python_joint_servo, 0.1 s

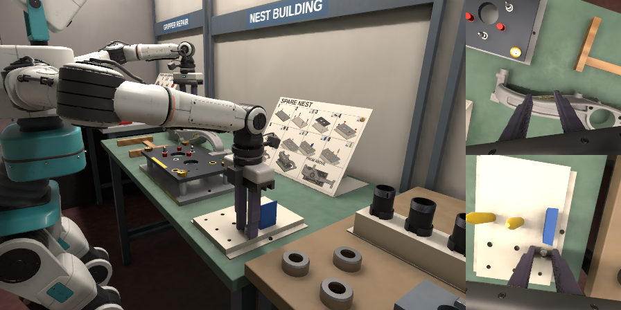R joints 96 77 -109 88 -88 77 7, 431 -505 15, 0 0 -100, 6 -100 0, 34. L joints 107 26 -102 63 -74 93 -116, 581 202 179, 0 0 -100, -48 88 0, 44. Torso joints 330. Base. Camera 98 -1013 384, 48 83 -30, 87 -50 0
right.servo_j([1.673, 1.345, -1.894, 1.537, -1.540, 1.344, 0.124])
right.gripper.move(0.034)
left.servo_j([1.869, 0.456, -1.786, 1.098, -1.298, 1.621, -2.026])
left.gripper.move(0.044)
torso.move(0.330)
base.move(0.000, 0.000, 0.000)

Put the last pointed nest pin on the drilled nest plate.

right.gripper.move(0.000)
